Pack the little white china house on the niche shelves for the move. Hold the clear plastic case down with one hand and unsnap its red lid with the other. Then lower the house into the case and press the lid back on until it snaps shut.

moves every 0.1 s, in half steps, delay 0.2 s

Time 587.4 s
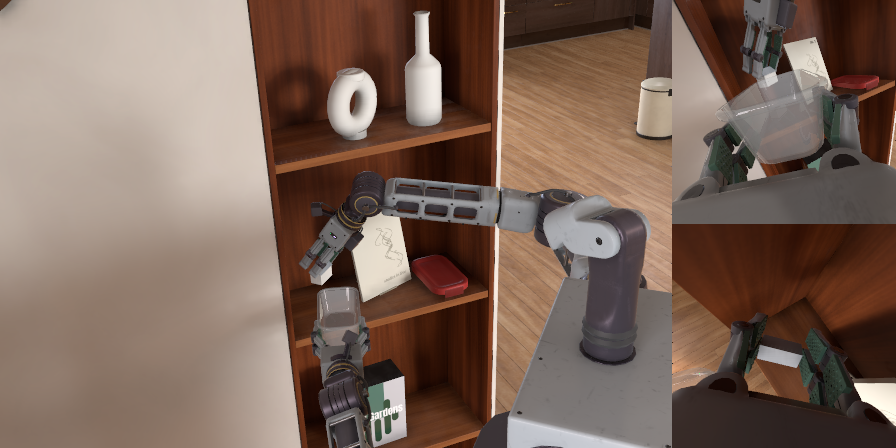C526 R473708636447580527546500589053e602674602 L484726589496500600600500504078e503740432

R527466405500466500500e530490497
R527488403500462498500
R525494405500460500500
R524504409500462500500
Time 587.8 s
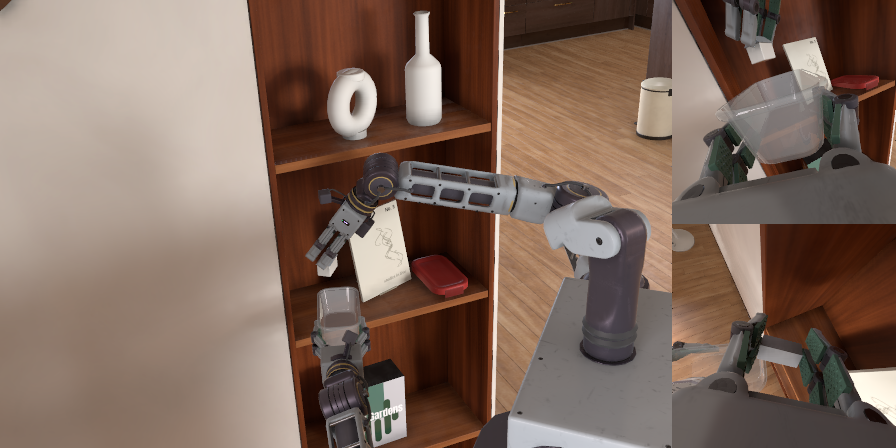C526 R478696619443581517528500596053e609671602 L484726589496500600600500504078e503740432

R522508418500466500500
R515518442498476498500
R509528469498488498500
R503520486
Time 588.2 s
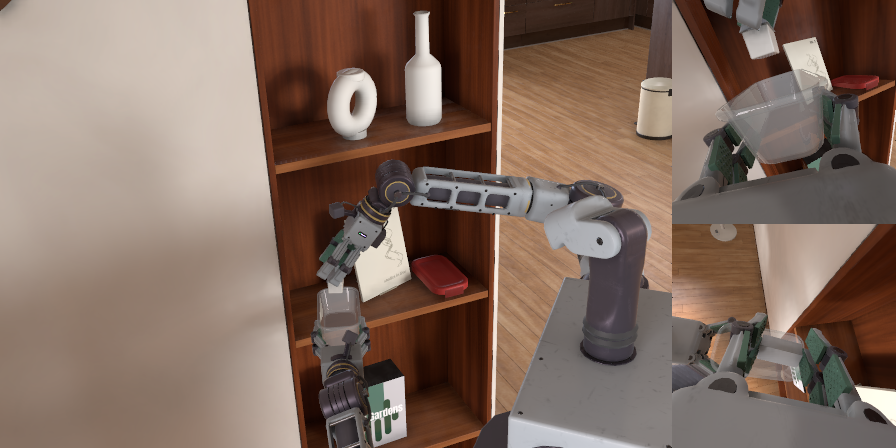C526 R482697601441581502502499600053e615671601 L484726589496500600600500504078e502740432

R501506494500498500500
hold
hold
R502512498
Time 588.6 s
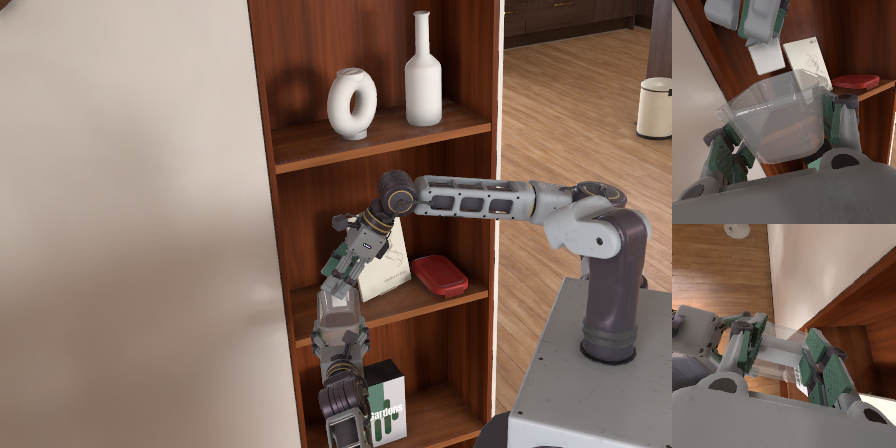C526 R483701597441581498496500600053e617671601 L484726589496500600600500504078e502740432

R500528498
R498540498
R500542498
R502544498
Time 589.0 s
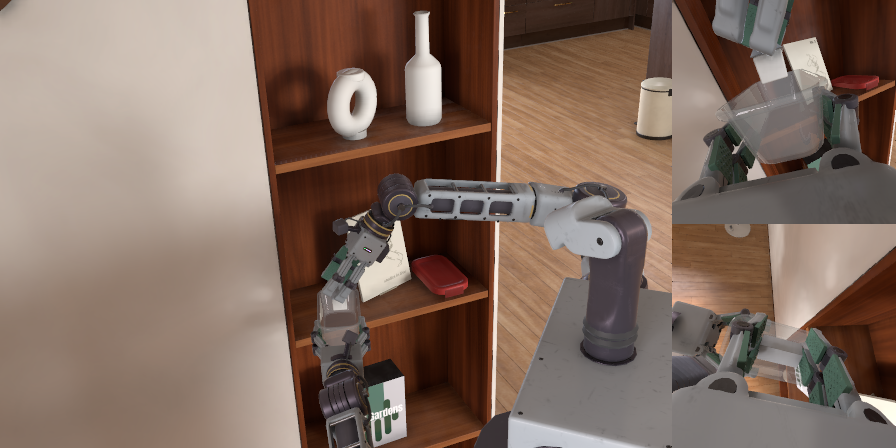C526 R483704597442581498496500600053e617672600 L484726589496500600600500504078e502740432

R502540496
R502532496
R502522496
R502516496
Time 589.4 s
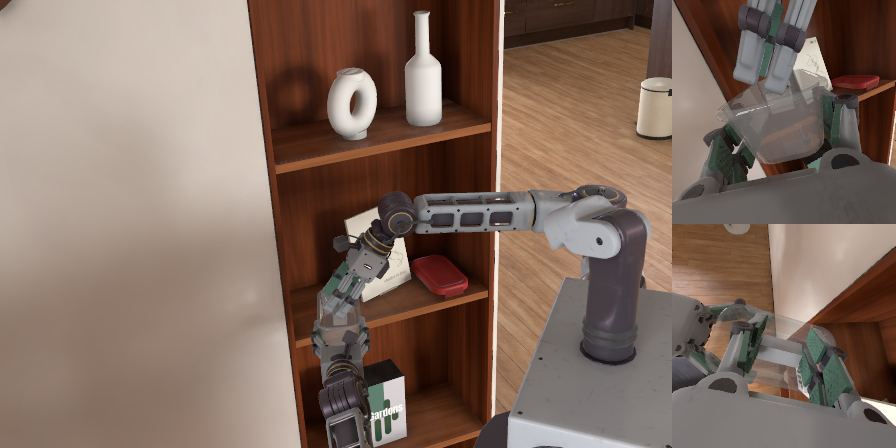C526 R483714597442581498496500600053e618673600 L484726589496500600600500504078e502740432

R502512496
hold
R502500498500500500515
hold
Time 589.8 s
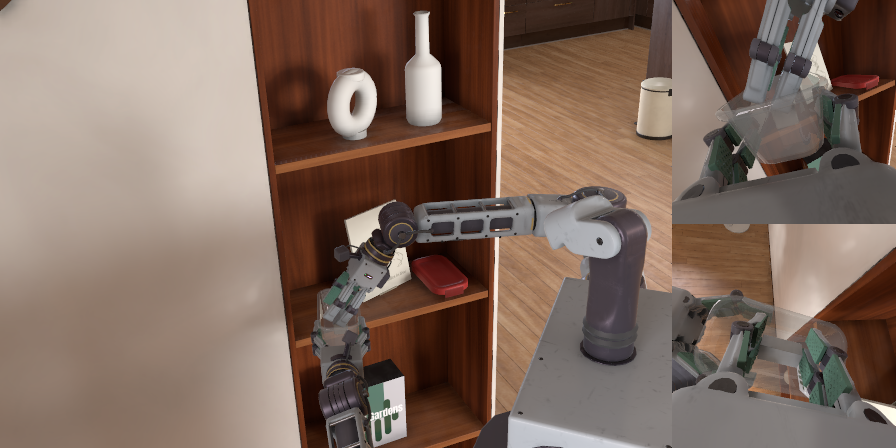C526 R483719597441581498496500600053e618674600 L484726589496501600600500504078e503740432

hold
hold
hold
hold
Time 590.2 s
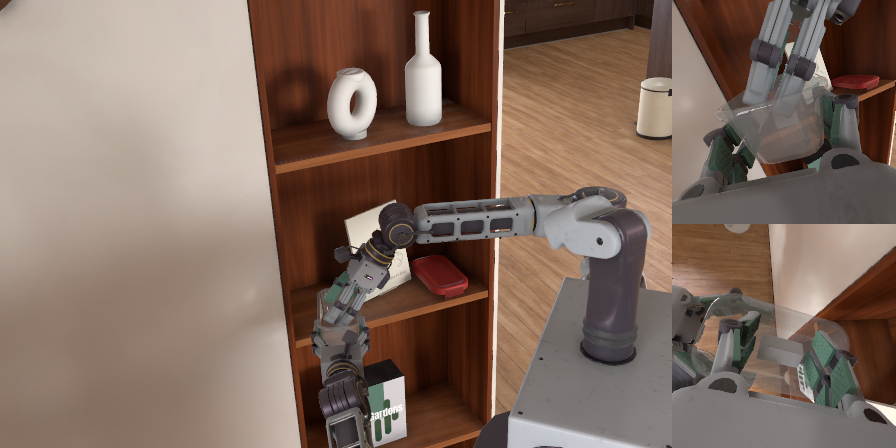C526 R483719597441581497496501600068e618674600 L484726589496500600600500504078e502740432

R504472496
R508448497
R514428499502502502500
R520422502502506500504
R538434517500518500500
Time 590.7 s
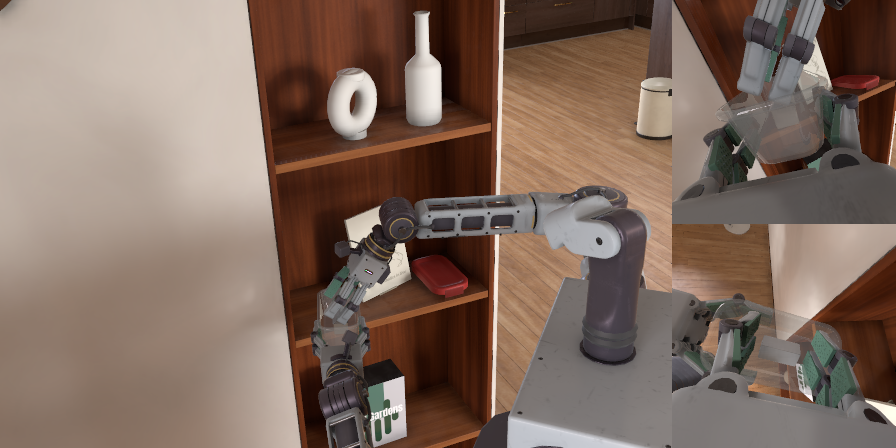C526 R484714597441581498496500600068e619673600 L484726589496500600600500504078e502740432

R557456535500530500511
R569484548500536500500
R569498556500538502508
R570508558500538502500
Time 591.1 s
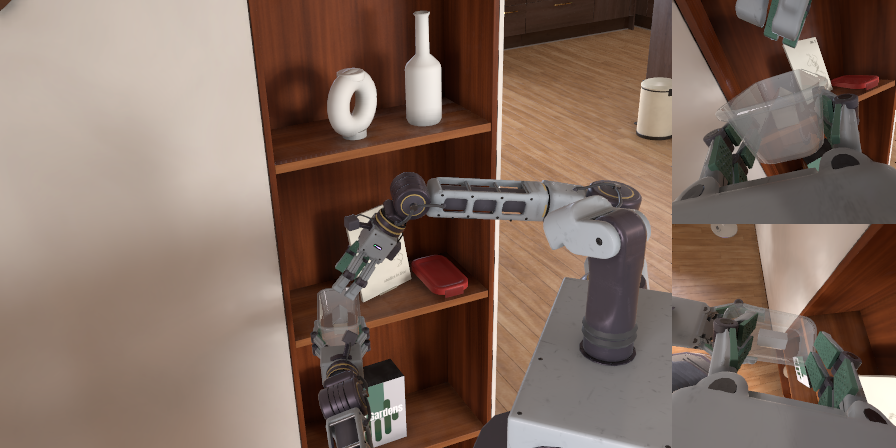C526 R491702601441581505509500600079e625670598 L484726589496500600600500504078e502740432

R570510558500538500508e552494479
R569510556500540500500e546500480
R570510558502540500509e542498478
R570512562502538500500
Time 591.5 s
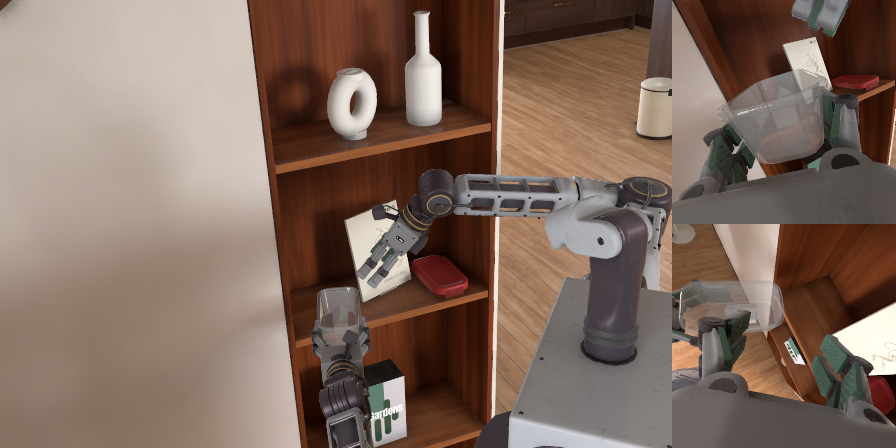C526 R506703614444580522536500593094e638668593 L484726589496500600600500504078e502740432

R570520564500538500506
R571526570500540500500
R569534576500540500500
R566540578502536500500
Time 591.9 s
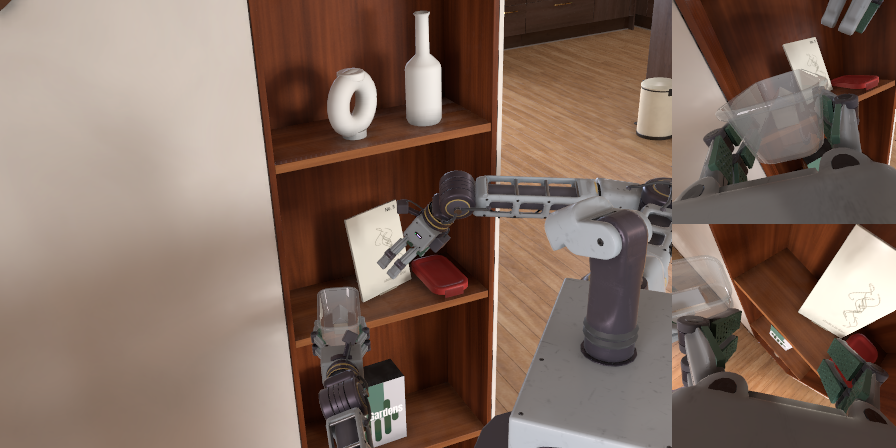C526 R521707627452580537561500579108e648666588 L484726589496500600600500504078e502740432

R562546579502534500500
R560548579502532500500e500504500
R556552579500532502500e494508505
R551550576500530502500
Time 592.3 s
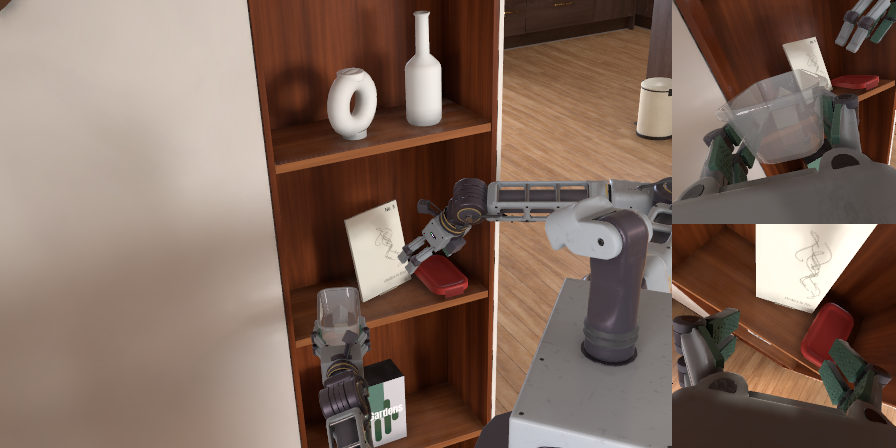C526 R535716644464580549580500560107e652664584 L484726589496500600600500504078e502740432

R549548568502526500500
R539536551502520500500
R525524536502514500500
R514510517500508500500
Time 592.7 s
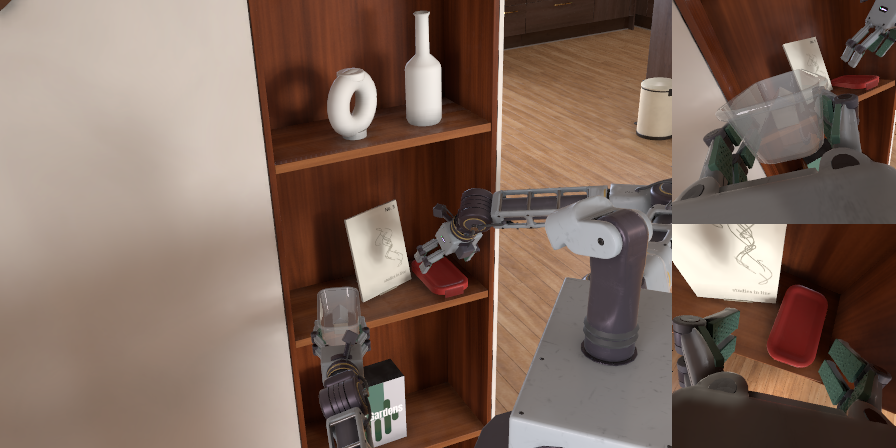C526 R546728660475579555591500541108e651665585 L484726589496500600600500504078e502740432

hold
hold
hold
hold
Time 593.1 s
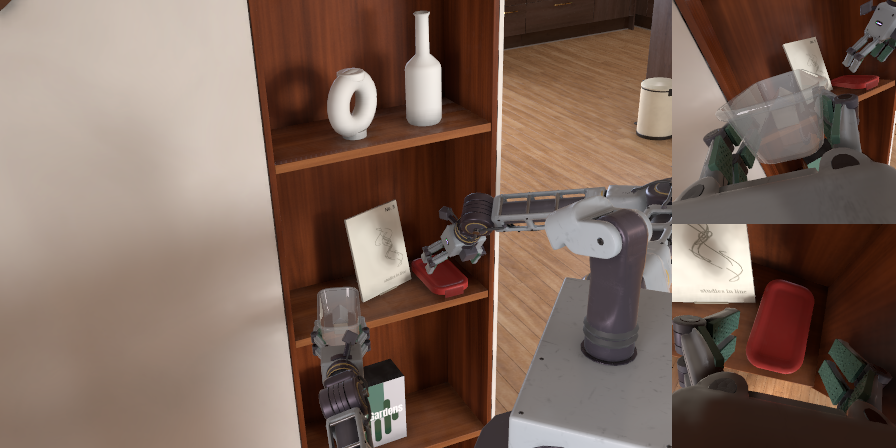C526 R550731665478579557594500535108e650665586 L484726589496500600600500504078e502740432

hold
R496512504
R493528513
R492538517
R492538519
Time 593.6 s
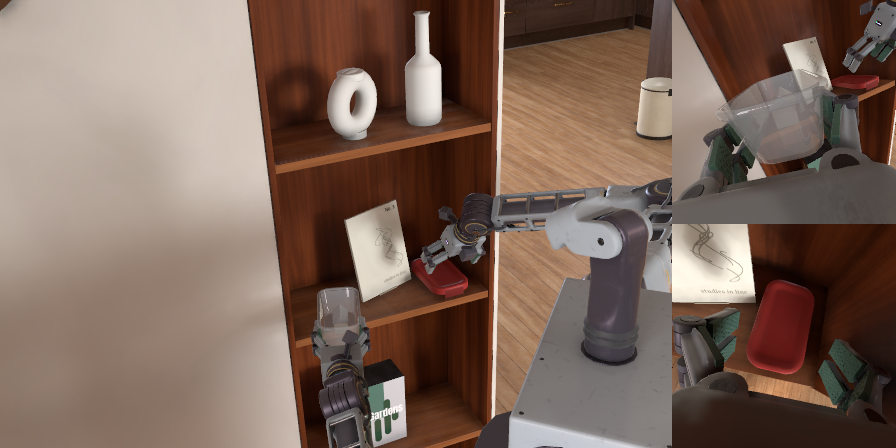C526 R550732666478579557594500535108e650665586 L484726589496500600600500504078e502740432

R493532515
R495524513
R495520513
R495518511
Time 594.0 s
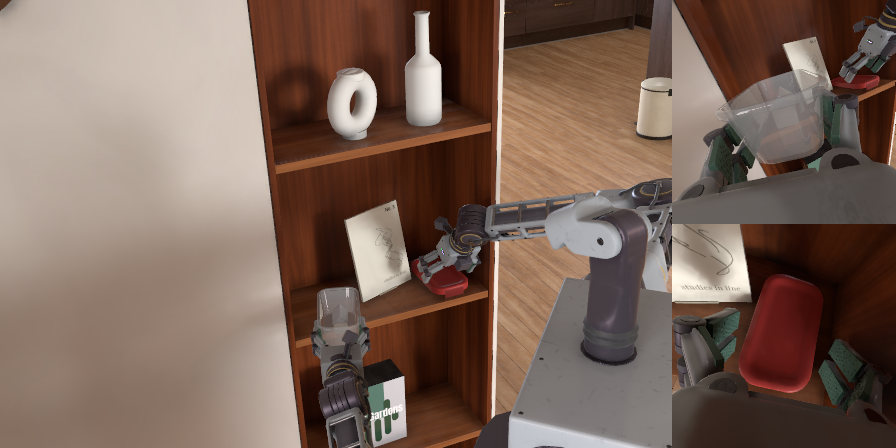C526 R548741670479579557594500535108e645667589 L484726589496500600600500504078e502740432

R498510504
R500502500
R502496498
R502494496502500500478
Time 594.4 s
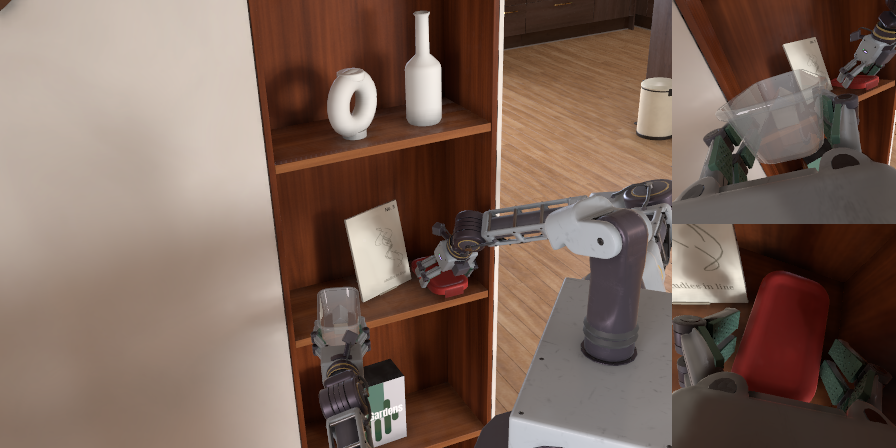C526 R547746673478579557594500535108e642668591 L484726589496500600600500504078e502740432

hold
hold
hold
hold
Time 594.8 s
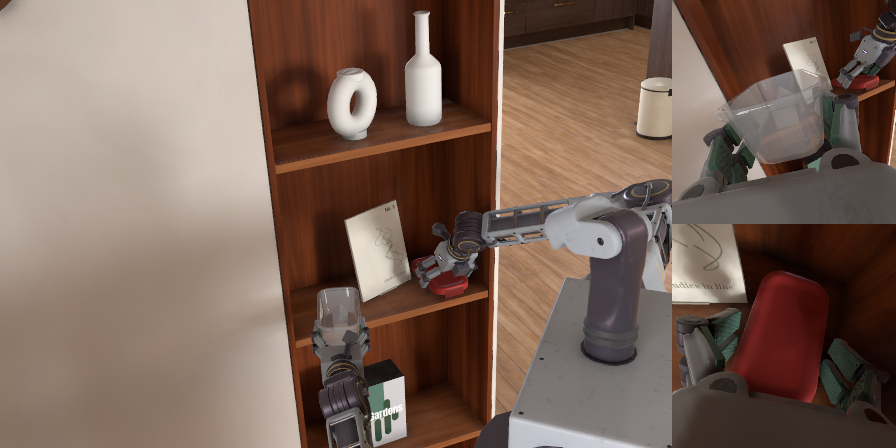C526 R547745673479579558594500535101e643668591 L484726589496500600600500504078e502740432

hold
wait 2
R503478492
R506458481
R509442467
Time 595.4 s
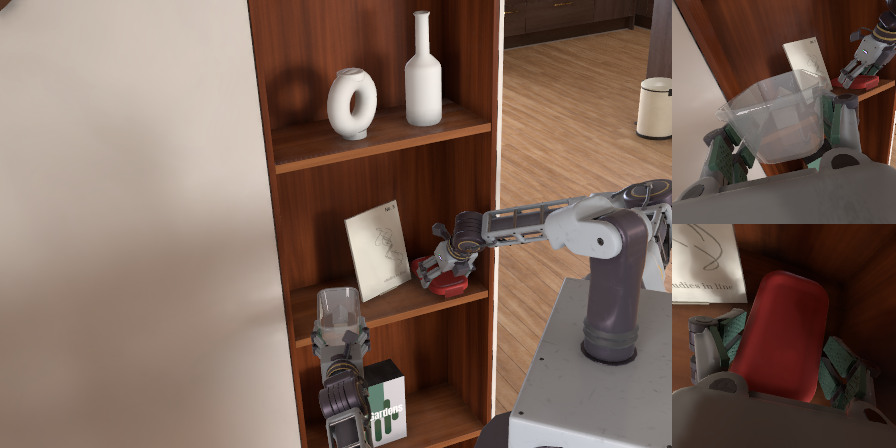C526 R547745673479579558594500535097e643668591 L484726589496500600600500504078e502740432

R513440451498502500500e529496483
R516440432
R514440418498504500500
R504440411498506498500
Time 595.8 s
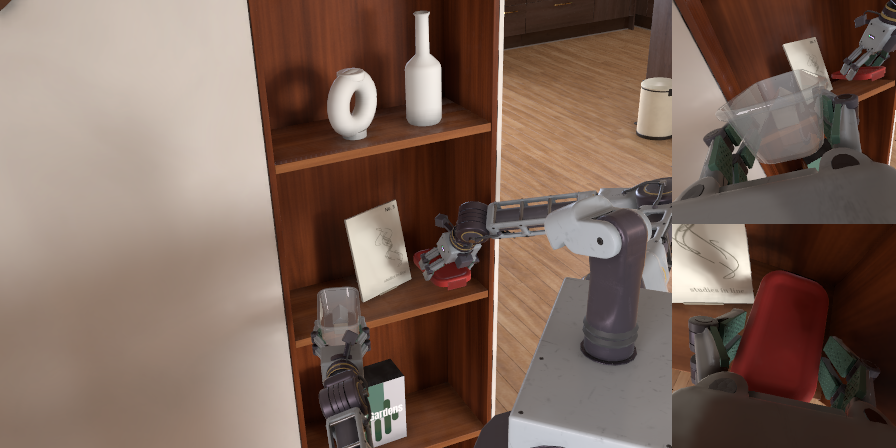C526 R548736667479579557594500535097e648666587 L484726589496500600600500504078e502740432

R486440413496506498500
R462444419494508499500
R443450427494508499500
R429454432496508498500
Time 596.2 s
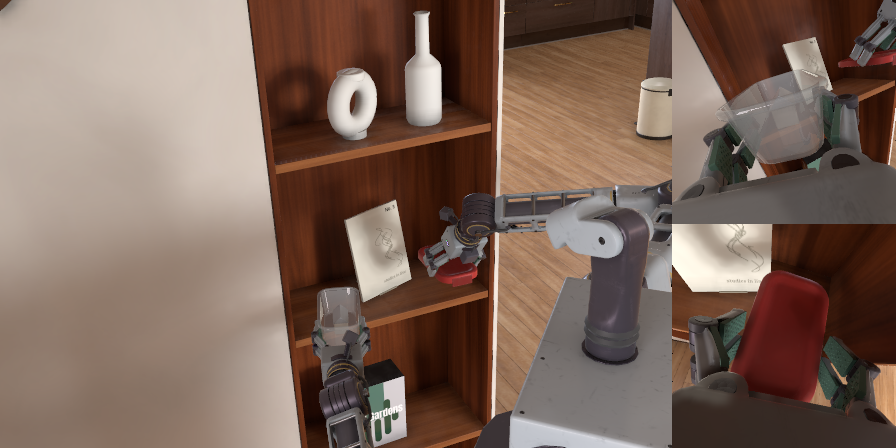C526 R549724650481580557595500531097e654664583 L484726589496500600600500504078e502739432

R424454437496508498500
R424454437496510498500
R424454437496510498500
R424454437496508500500
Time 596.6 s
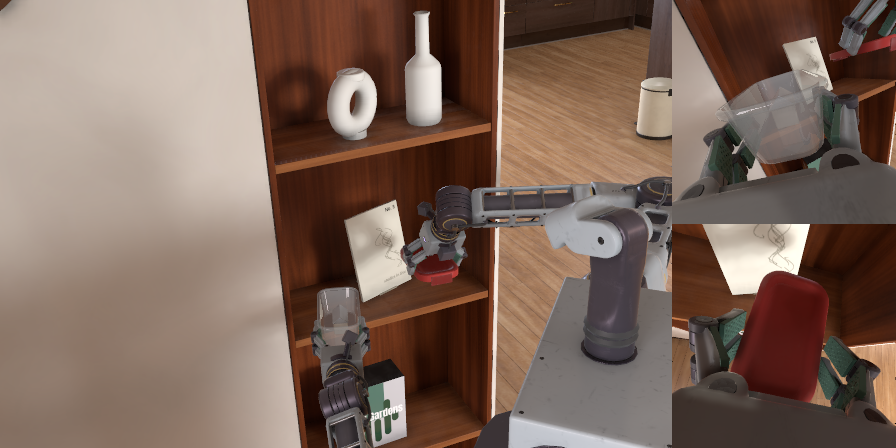C526 R535714636485582555597500526097e643667590 L484726589496500600600500504078e502739432

R426456437494508501500
R426460435494510499500
R424466435496510498500
R421472433496508498500e387506515
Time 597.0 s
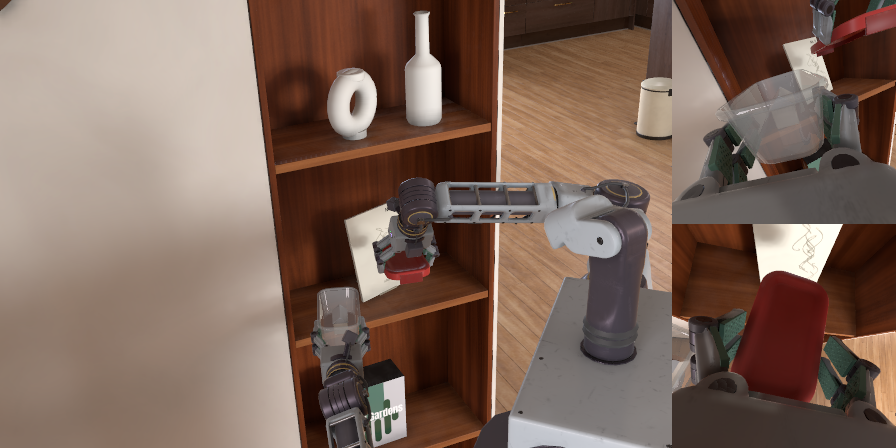C526 R518705623489584553598501519097e624670599 L484726589496500600600500504078e502740432

R423480429496508498500e388500506
R425484427496508500500
R427492428496508500500
R434496436496508500500e404502487
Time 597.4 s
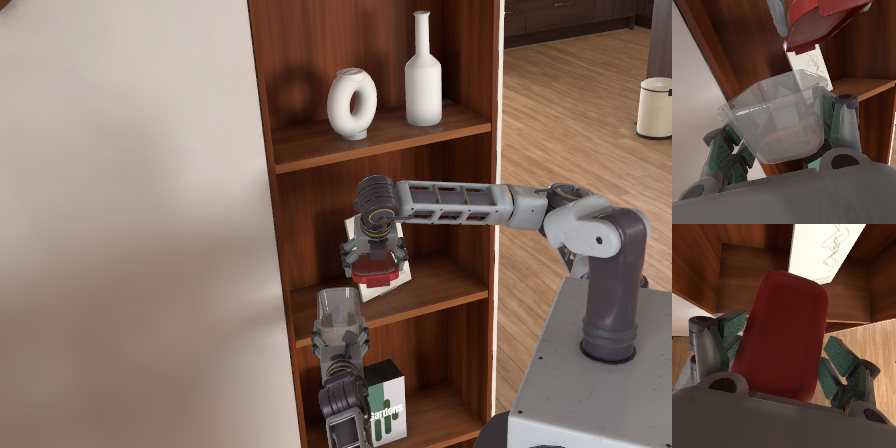C526 R501700610494586550599500512097e601672602 L484726589496500600600500504078e503740432

R443502445498506500500e422488487
R464514463498504500500e455488492
R484522479
R497514492
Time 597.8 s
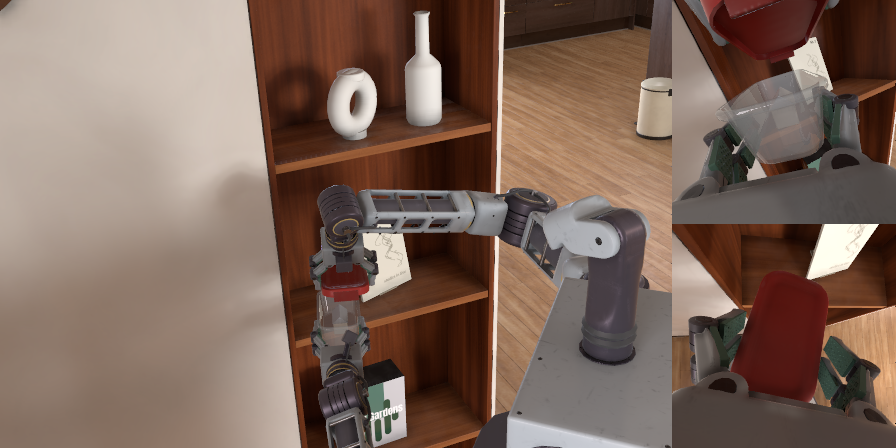C526 R486700597498587549600499506097e581672600 L484726589496500600600500504078e503740432

hold
R502496496
hold
hold
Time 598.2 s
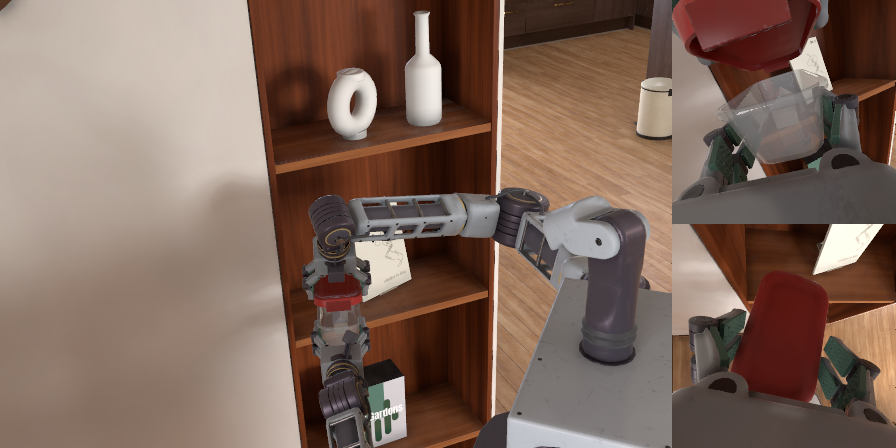C526 R484703595498588548600500505097e579671600 L484726589496500600600500504078e503740433

hold
R502514498
R502528496
R501528490
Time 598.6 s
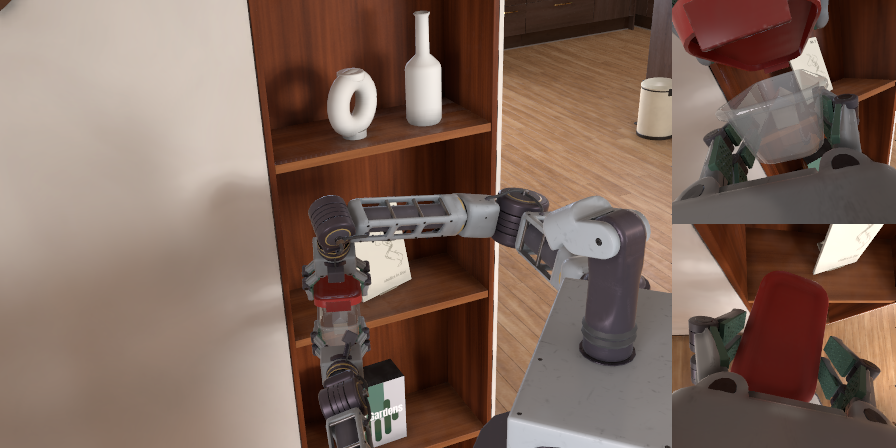C526 R484703595498588548600500505097e579671600 L484726589496500600600500504078e503740432

R501516484
R502504480
R502500478502500500500
R502500484504500500500
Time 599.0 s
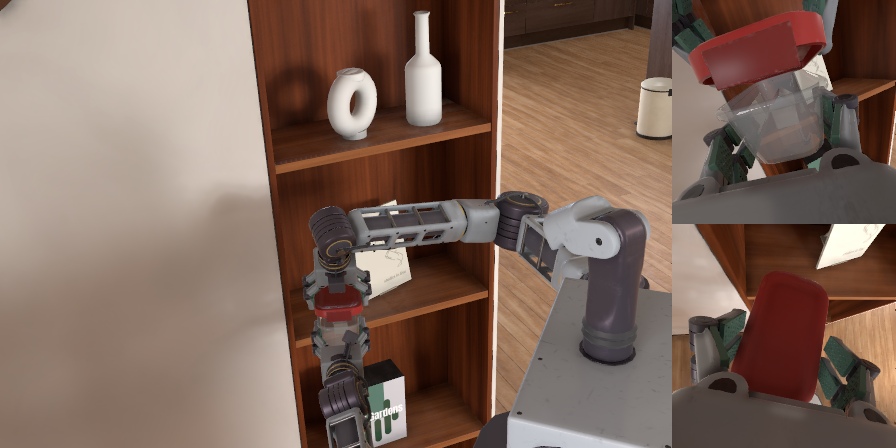C526 R484709594498588548600500505097e579673600 L484726589496500600600500504078e503740432

R503504486506500499500
R503506490508500501500
R501508490510500501500
R501506492508500499500
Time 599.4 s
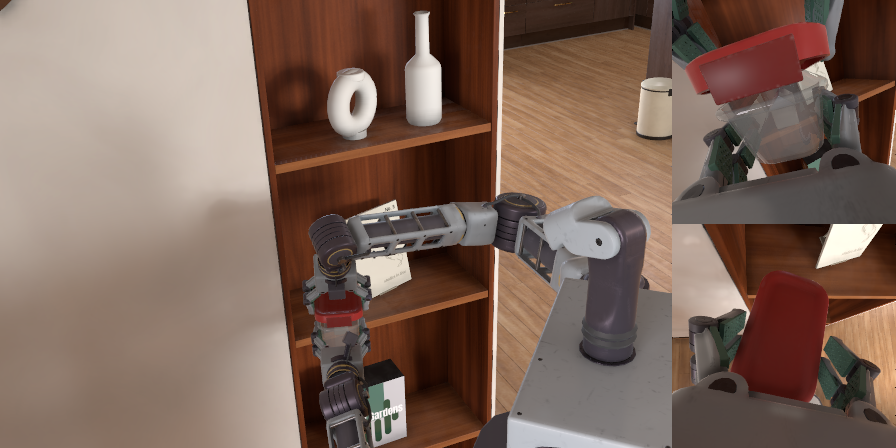C526 R484710591498586551600500505097e578674600 L484726588496500600600500504078e503740432

R501506492508500499500
R501508492508500499500
R501510492508500499500 L502494500
R501514494504500500500 L502488500502500502500
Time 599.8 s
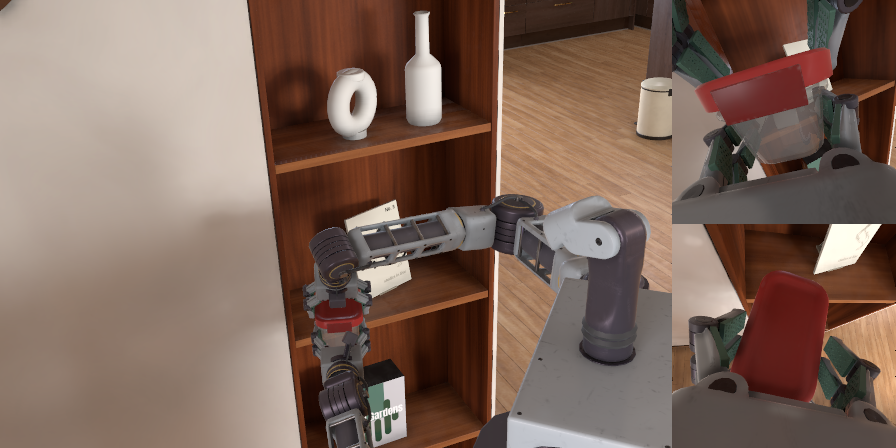C526 R484712591497581558600500505097e577675599 L484726588497500600600500503078e502740432

R502518498 L502482500
R502520500 L502476500
R504524500 L504466500506500499500
L504466500
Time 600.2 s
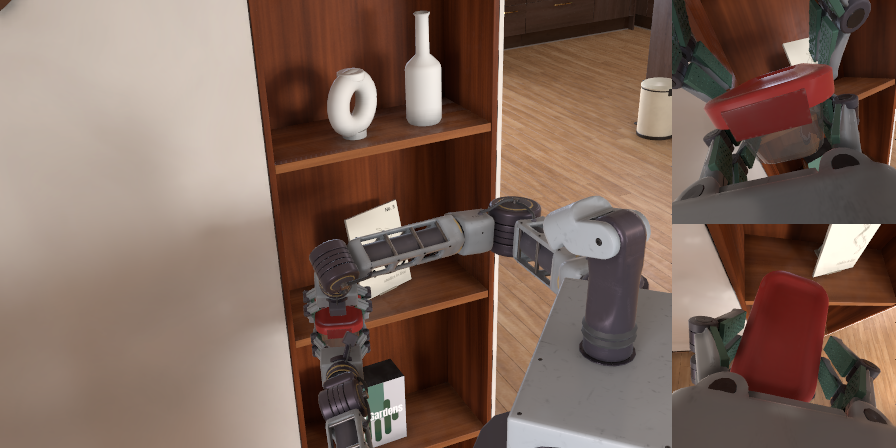C526 R484715591497579561600500505097e576676599 L483726588497501600600500503078e502740432

R504524498
hold
hold
hold
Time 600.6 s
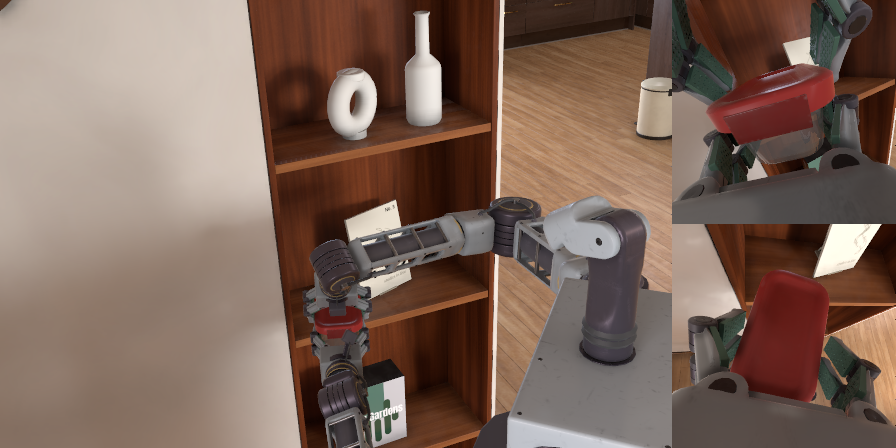C526 R484715591497579562600500505098e576676599 L483726588497501600600500503078e503740432

R504516500 L506482499504500500500
R504508500 L506488497
R504502498 L506494497
R504498498 L504500498502500500500
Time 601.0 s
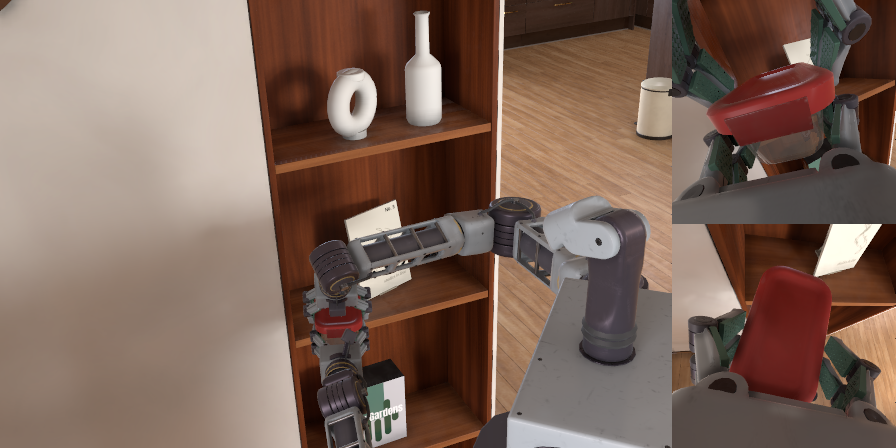C526 R484715591497579562600500505097e576676599 L483725589497501600600500503078e502740432

R502492498 L504504496
R502488498 L502508496
R502488498
R502490496 L502510496
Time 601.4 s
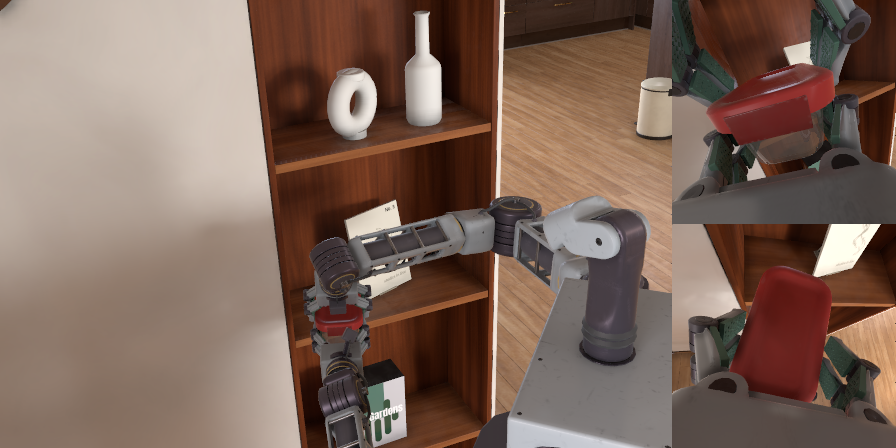C526 R484714591497579561600500505097e576675599 L484724589497499600600500503078e502739433

hold
hold
L502512496496500500526
hold
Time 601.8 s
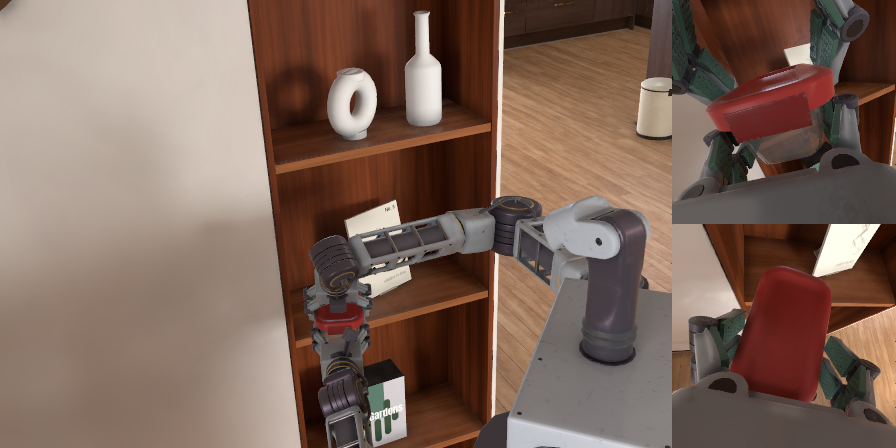C526 R484713591497579561600500505097e576675599 L484724589497498600600500503078e502739433

hold
hold
L501502492
L502500478
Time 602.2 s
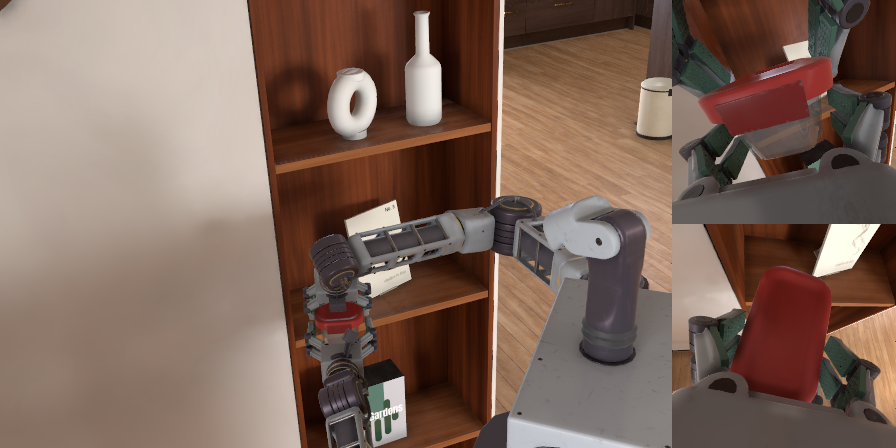C526 R484713591497579561600500505097e576675599 L484725589497500600600500503104e502739433

L502500460500498500507
L504502437
R504494498 L507502423e498524434
R517492510500498500500 L508502411e493520420
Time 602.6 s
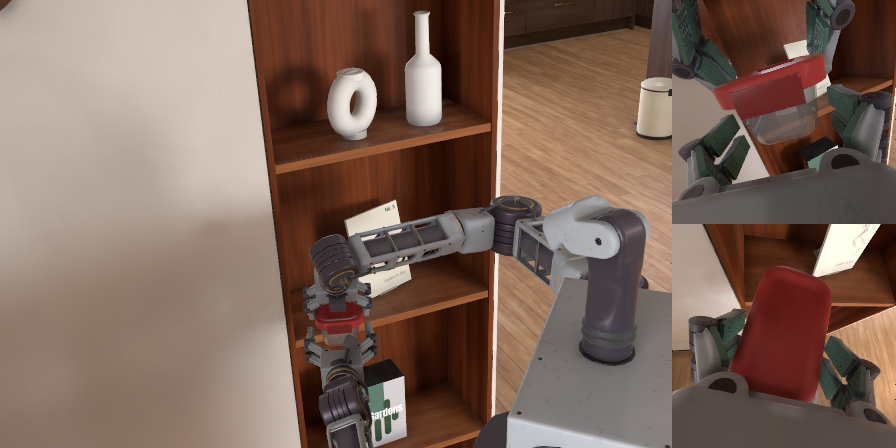C526 R484713591498579561600500505097e576675599 L484726584496500600600500504110e504742429

R532492525500496500500 L507500407e496518418
R554490543500494500500 L508498413e499514422
R569490556500492500500 L509498423e495508430
R576490563500490500500 L506496439e493502444
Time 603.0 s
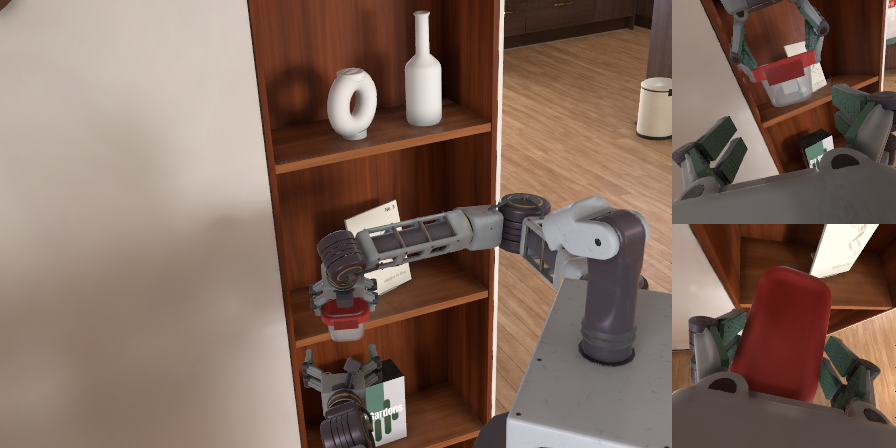C526 R488712595496579561600500507097e581675600 L484726565496500600600500504111e505748413

R578494565500490500500 L504496457e492498461
R578498565500492500500 L502498478e492496481
R580502563500492498500 Le493496495
R580506563500492498500 L500498496
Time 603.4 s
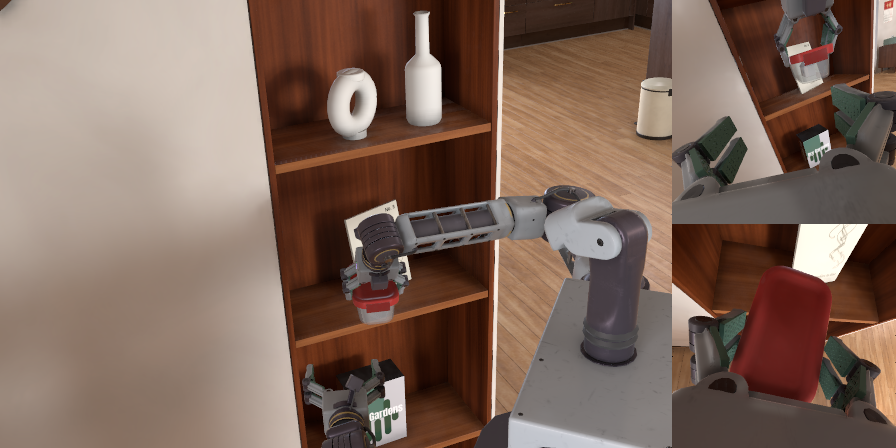C526 R505711609492580560599500514097e603673602 L485726554496500600600500504111e506750401

R580508563500492500500
R580512563500492500500
R582514563500492500500
R580514563500492500500
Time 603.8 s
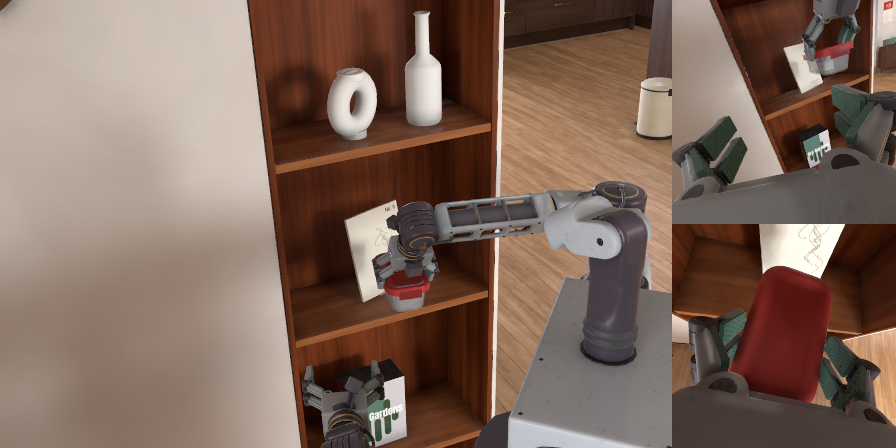C526 R522714623488580559598500520097e626671598 L485727554496500600600500504111e505749399

R580516563500490500500e580492458
R578516563500490500500e572496457
R576516565500492500500
R563520572500492498500
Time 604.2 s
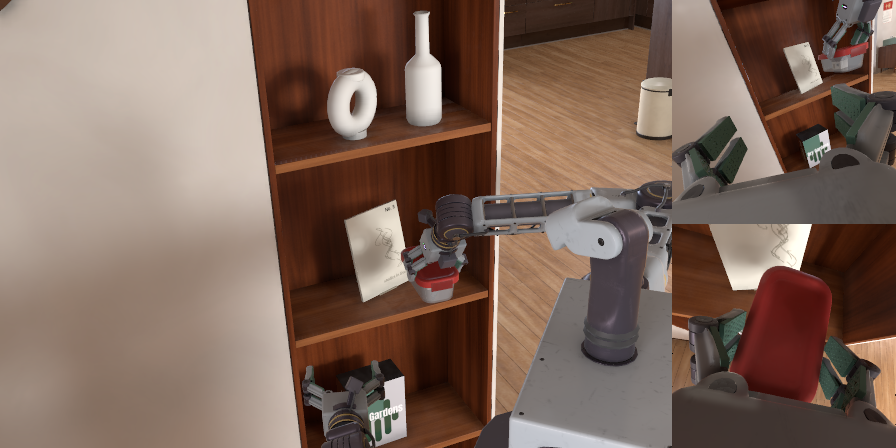C526 R539718636484581557596500527097e646668589 L485727554496500600600500504111e505749399

R546524582500494500500
R518528589500494500500
R496530589
R482530584502496500500
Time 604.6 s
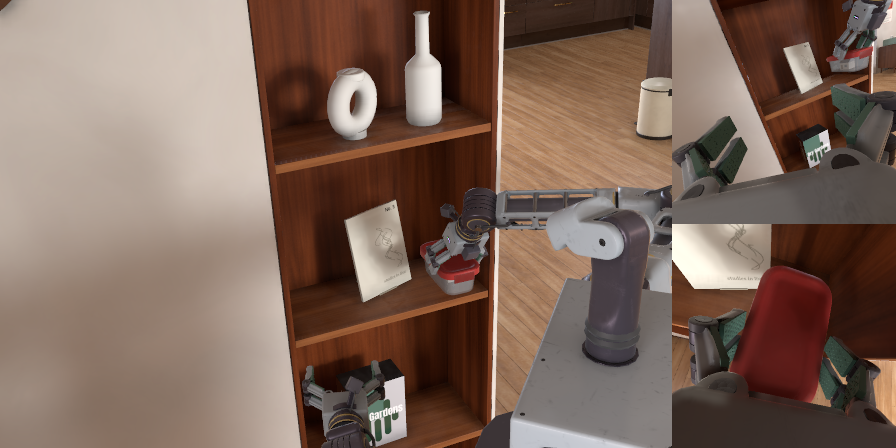C526 R551724653481581555595500532097e655667582 L485726554496500600600500504111e505749399

R479526572
R483524550
R490526525
R495522507
